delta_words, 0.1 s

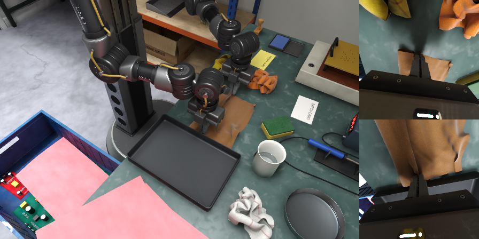R 83 709 510, 0 100 0, 82 0 -57, 3. L 211 709 694, 0 100 0, 82 0 -57, 2. Base. Camera 741, 0 79 61, 100 0 0

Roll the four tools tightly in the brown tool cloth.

R down 2 open 10 L right 1 down 2 open 15 B500500500
